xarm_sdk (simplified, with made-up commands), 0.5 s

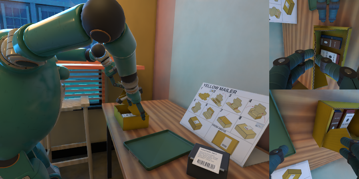R 468 -222 147, 43 37 -82, -3 92 40, 99, tips 0 -59 146, 12 57 147, -12 57 147. L 459 -86 252, 59 -10 -80, -79 15 -60, 0, tips 0 8 145, 12 -7 146, -12 -7 147. Base. Camera 84 -851 401, 49 85 -20, 87 -50 3
right.set_servo_cartesian([468.4, -222.2, 146.7, 154.2, 24.2, 170.8])
right.set_gripper_position(667)
right.move_thumb(0.0, -58.6, 145.6)
right.move_index(11.5, 57.5, 146.6)
right.move_middle(-11.5, 57.3, 146.8)
left.set_servo_cartesian([458.8, -85.6, 251.8, -143.1, 0.4, -100.3])
left.set_gripper_position(0)
left.move_thumb(0.0, 8.1, 145.1)
left.move_index(11.5, -6.8, 146.1)
left.move_middle(-11.5, -6.5, 147.0)
base.move(0.0, 0.0, 0.0)

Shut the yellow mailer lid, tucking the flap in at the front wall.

right.set_servo_cartesian([519.3, -233.8, 141.6, 140.2, 22.5, 172.2])
right.set_gripper_position(672)
right.move_thumb(0.0, -58.8, 145.6)
right.move_index(11.5, 57.8, 146.6)
right.move_middle(-11.5, 57.7, 146.8)
left.set_servo_cartesian([459.0, -85.6, 251.6, -143.2, 0.3, -100.3])
left.set_gripper_position(3)
left.move_thumb(0.0, -6.7, 138.0)
left.move_index(11.5, 4.0, 141.0)
left.move_middle(-11.5, 7.4, 140.9)
base.move(0.2, -0.2, 0.0)
